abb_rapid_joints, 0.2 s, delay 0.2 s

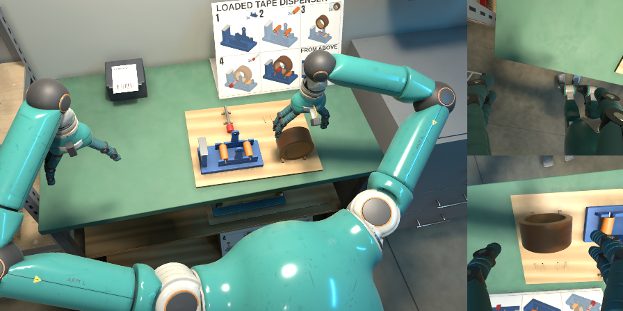R joints 129 87 -69 120 117 -101 -12, 412 -231 141, 0 0 -100, 21 98 0, 118, tips 0 -68 146, 12 67 147, -12 67 147. L joints 162 94 -101 101 120 -109 131, 437 334 229, 0 0 -100, 0 -100 0, 126, tips 0 75 145, 12 -74 147, -12 -74 147. Torso joints 348. Base. Camera -131 238 1038, 49 -24 -84, -38 -92 4
T_ROB_R: MoveAbsJ [129.0,87.0,-68.8,120.3,116.7,-100.6,-11.7], vmax, fine, tool0;
T_ROB_R: g_MoveTo 117.7;
T_ROB_R: Set_thumb [0.0,-68.1,145.7];
T_ROB_R: Set_index [11.5,66.5,146.9];
T_ROB_R: Set_middle [-11.5,66.9,146.7];
T_ROB_L: MoveAbsJ [162.0,94.1,-101.2,101.0,119.6,-109.0,131.1], vmax, fine, tool0;
T_ROB_L: g_MoveTo 126.1;
T_ROB_L: Set_thumb [0.0,75.1,145.4];
T_ROB_L: Set_index [11.5,-74.1,146.5];
T_ROB_L: Set_middle [-11.5,-74.1,146.5];
Set_torso [347.7];
Set_base [0.0,0.0,0.0];

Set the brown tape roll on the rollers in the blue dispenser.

T_ROB_R: MoveAbsJ [126.8,87.2,-69.4,121.9,114.8,-98.4,-11.4], vmax, fine, tool0;
T_ROB_R: Set_thumb [0.0,-68.1,145.5];
T_ROB_R: Set_index [11.5,67.1,146.7];
T_ROB_R: Set_middle [-11.5,66.9,146.5];
T_ROB_L: MoveAbsJ [162.0,94.0,-101.2,100.9,119.6,-109.0,131.1], vmax, fine, tool0;
Set_base [-0.1,0.0,0.0];
